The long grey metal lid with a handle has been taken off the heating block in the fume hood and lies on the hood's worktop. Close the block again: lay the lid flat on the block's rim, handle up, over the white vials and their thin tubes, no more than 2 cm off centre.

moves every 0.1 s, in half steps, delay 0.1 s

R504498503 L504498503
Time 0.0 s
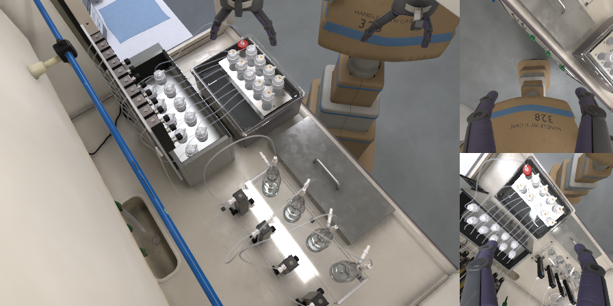C566 R499648394500600500598500481126t500426646i500574647e541616433 L596665401500600500402500519126t500575646i500426647e656612429

R500498491502496508500
R496500475504490520500 L506498503
R491502459507484530500 L512498501503498501500
R490502453510480535500 L516498500504498500500
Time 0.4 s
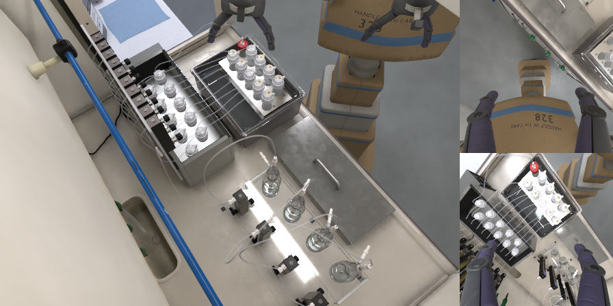C566 R497649390490600502599510486126t500426646i500574647e542617431 L596665401500600500402500519126t500575646i500426647e656612429

R487502446512476539500 L519498501506498499500
R485500440512470543500 L521498505506496499500
R487496434513464545500 L522498504506496499500
R489492429515458544500 L525498505506496499500
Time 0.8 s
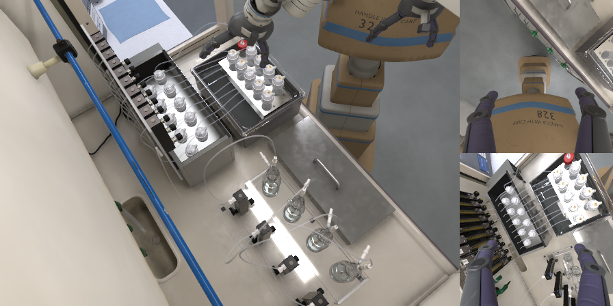C566 R493649377461592507592539508126t500426646i500574647e546624422 L600665401501600505401500516126t500575646i500426647e659611427

R491488425519452544500 L529498503508494498500
R491484425521448543500 L529498503508494498500
R494478421526442543500 L529498503508496498500
R495470419530438543500 L527498504508496498500
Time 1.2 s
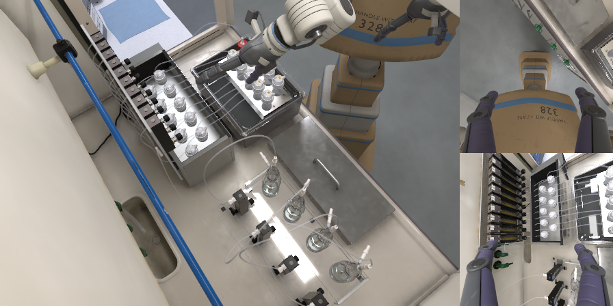C566 R490647360433574500566560545126t500426646i500574647e550632416 L605665401502599511401500512126t500575646i500426647e663610426

R499464419534434545500 L524498503508496498500
R502460419536432546500 L523498501508496498500
R505454422539432547500 L522498504508496498500
R506450424542432548500 L520498503506496499500
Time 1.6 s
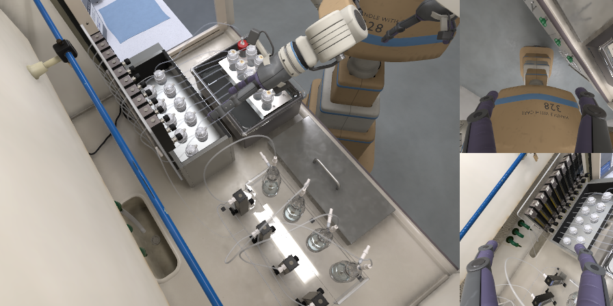C566 R489639341417551480515556582126t500426646i500574647e553637413 L610665401503599517400501509126t500575646i500426647e667610423

R509446429541434551500 L513498502
R512444434540436553500 L508498502502498499500
R514442438541440559500 L506498503
R515442440541444562500
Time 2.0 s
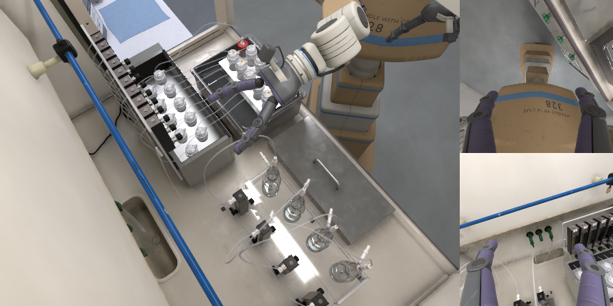C566 R491628325417530453458522588126t500426646i500574647e556635414 L612665402503598519400501507126t500575646i500426647e669610422

R517448443541448567500
R516452450540452569500
R520458457540458574500
R520462462539462577500
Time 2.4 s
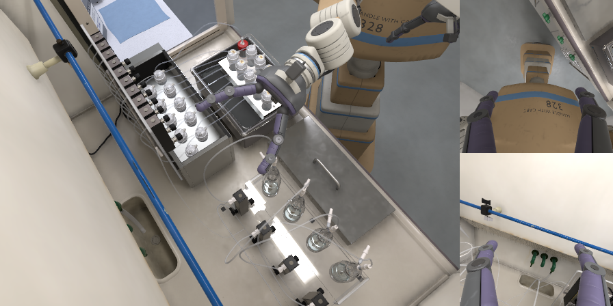C566 R495617311429510430431469565126t500426646i500574647e555635414 L613665402503598519400501507126t500575646i500426647e669610422

R523468467538466577500e486504496
R523474471536468578500
R524476478533472582500
R528482480532474585500
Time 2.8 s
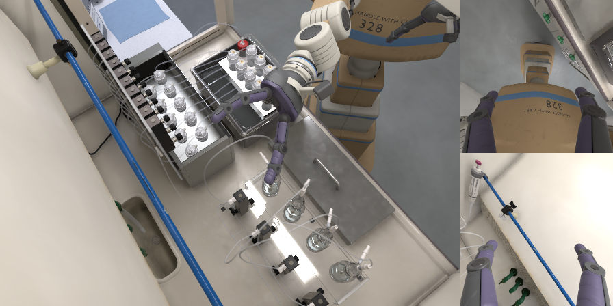C566 R501611303447495415453419534126t500426646i500574647e554635414 L613665402503598519400501507126t500575646i500426647e669610422

R530486484530476584500
R530492488527476583500
R532494492523478585500
R534498495522478586500
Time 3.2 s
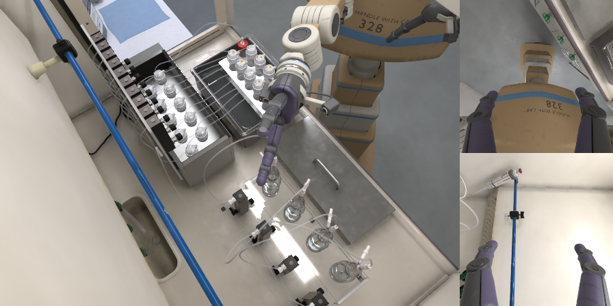C566 R507609299469488406509401509126t500426646i500574647e553638412 L612665402503598519400501507126t500575646i500426647e669610422

R535502497518478584500e480512493
R537504501515478587500e478510494
R537506505513480586500e478514494
R539510509509478588500e476516493
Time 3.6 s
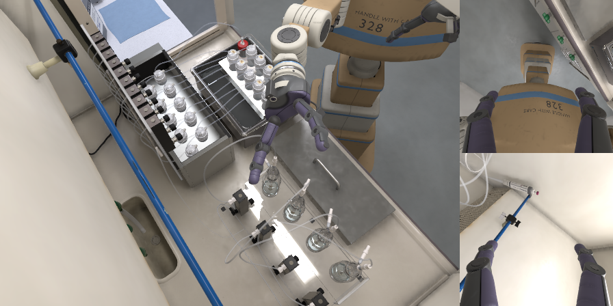C566 R515610297492488401566425503126t500426646i500574647e551640410 L612665402503598519400501507126t500575646i500426647e669609422

R540514510507476589500e478524489
R540514515504474587500e478534485
R532514512501480565500e482530487
R517508507500490530500e485516494
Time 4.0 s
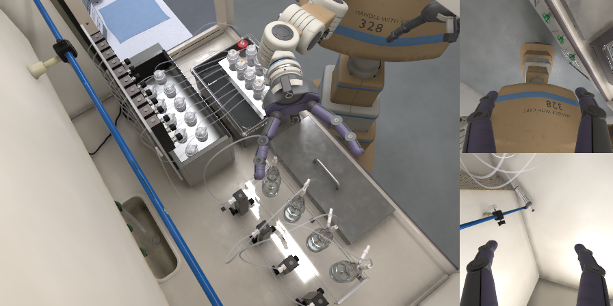C566 R523613299515496401597479515126t500426646i500574647e548646408 L612665402503598519400501507126t500575646i500426647e669609422

hold
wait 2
R503496505
L504498503
L505496504
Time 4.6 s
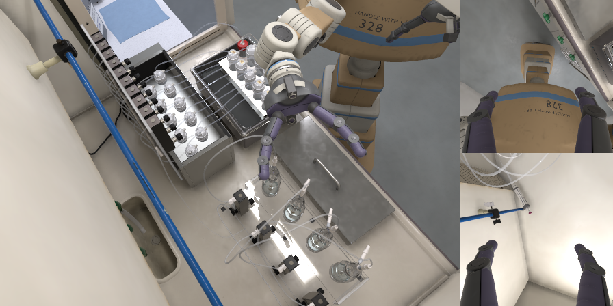C566 R524614299517496402597486518126t500426646i500574647e547648407 L612665402503598519400501507126t500575646i500426647e669609422

hold
hold
hold
R503496505 L504496503
R501484506e486512492 L504486503e500490496
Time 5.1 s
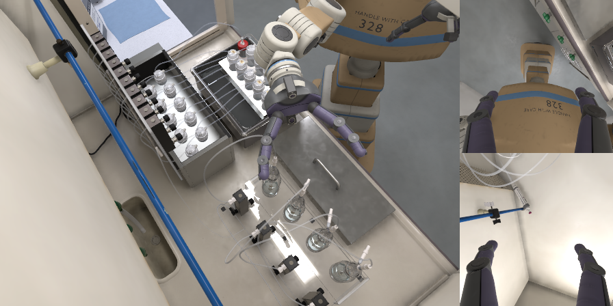C566 R524614299517496402597485518126t500426646i500574647e547648407 L613665402503598519400501507126t500575646i500426647e670609422

R501466506e475514488 L502470504e499472498
R505456504e461498491 L502456504e499460498
R505450504e453480501 L502450504e498460496
R504454503e449468507 L503450501e498460496
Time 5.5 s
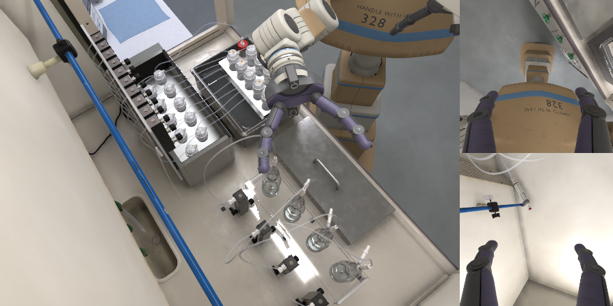C566 R524606299517497401598486517126t500426646i500574647e543648406 L613657402503598519400501507126t500575646i500426647e670604423

R504464503e454468507 L503462501e497460499
R502478504e456476508 L504476503e496470500
R503492505e468488508 Le496488497
Re482494505
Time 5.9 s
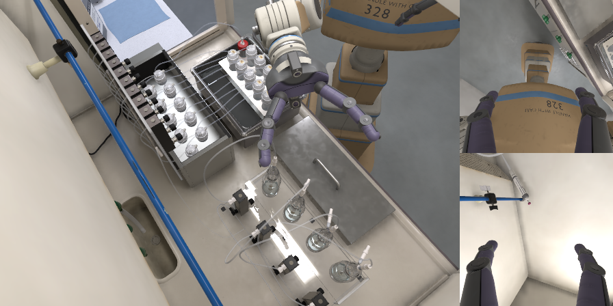C566 R524600299517497401598486517126t500426646i500574647e534643407 L613651402503598519400501507126t500575646i500426647e670595424

L503498501
hold
hold
hold
Re511496496
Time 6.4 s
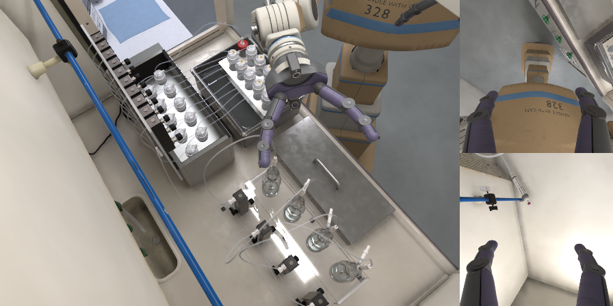C566 R524600299517496402597485518126t500426646i500574647e532643407 L613651402503598519400501507126t500575646i500426647e670595424

Re524500494
R506500503499500503500
R514518504503502521500e519518494
R522542506503504544500e520540487
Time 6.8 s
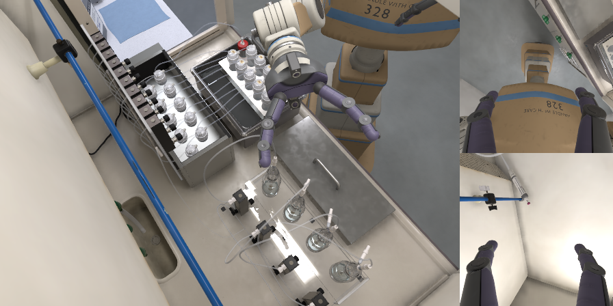C566 R524600299518496402597486518126t500426646i500574647e535643406 L613651402503598519400501507126t500575646i500426647e670595424

R529558507505504559500
R533568507507504567500
R540578510509504575500
R543588513512504580500
